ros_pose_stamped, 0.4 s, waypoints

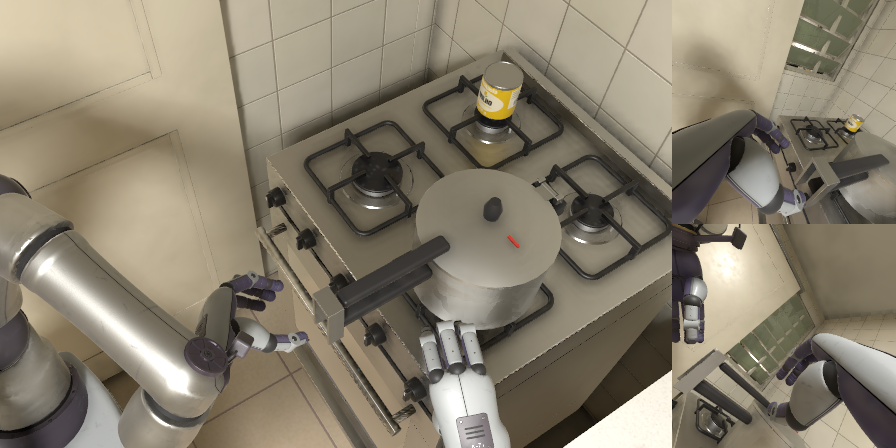R 533 -183 245, 38 80 -47, 5 49 87, 34, tips 17 26 137, 25 76 138, 5 77 138, -14 78 134. L 398 -30 212, 78 -4 -62, -1 -100 6, 66, tips 17 -10 137, 26 -92 138, 6 -93 138, -16 -94 134. Camera 252 -431 1023, 28 50 -82, 87 -49 0
right_pose: {position: {x: 0.5335, y: -0.1834, z: 0.2455}, orientation: {x: 0.118, y: 0.849, z: 0.491, w: 0.155}}
right_gripper: {position: 0.0343}
right_thumb: {thumb_x: 0.0166, thumb_y: 0.0259, thumb_z: 0.1369}
right_index: {index_x: 0.0247, index_y: 0.0763, index_z: 0.1379}
right_middle: {middle_x: 0.0055, middle_y: 0.0771, middle_z: 0.1375}
right_ring: {ring_x: -0.0142, ring_y: 0.0775, ring_z: 0.1335}
left_pose: {position: {x: 0.3980, y: -0.0305, z: 0.2120}, orientation: {x: 0.900, y: 0.008, z: 0.434, w: 0.028}}
left_gripper: {position: 0.0662}
left_thumb: {thumb_x: 0.0167, thumb_y: -0.0102, thumb_z: 0.1370}
left_index: {index_x: 0.0262, index_y: -0.0924, index_z: 0.1382}
left_middle: {middle_x: 0.0055, middle_y: -0.0933, middle_z: 0.1379}
left_ring: {ring_x: -0.0156, ring_y: -0.0937, ring_z: 0.1339}

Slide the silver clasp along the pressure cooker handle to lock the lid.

right_pose: {position: {x: 0.5283, y: -0.2018, z: 0.2505}, orientation: {x: 0.077, y: 0.858, z: 0.479, w: 0.168}}
right_gripper: {position: 0.0346}
right_thumb: {thumb_x: 0.0164, thumb_y: 0.0260, thumb_z: 0.1369}
right_index: {index_x: 0.0250, index_y: 0.0764, index_z: 0.1378}
right_middle: {middle_x: 0.0055, middle_y: 0.0773, middle_z: 0.1376}
right_ring: {ring_x: -0.0139, ring_y: 0.0774, ring_z: 0.1335}
left_pose: {position: {x: 0.4015, y: -0.0331, z: 0.2111}, orientation: {x: 0.899, y: 0.008, z: 0.437, w: 0.027}}
left_gripper: {position: 0.0666}
left_thumb: {thumb_x: 0.0169, thumb_y: -0.0099, thumb_z: 0.1370}
left_index: {index_x: 0.0262, index_y: -0.0930, index_z: 0.1382}
left_middle: {middle_x: 0.0055, middle_y: -0.0931, middle_z: 0.1374}
left_ring: {ring_x: -0.0158, ring_y: -0.0935, ring_z: 0.1339}
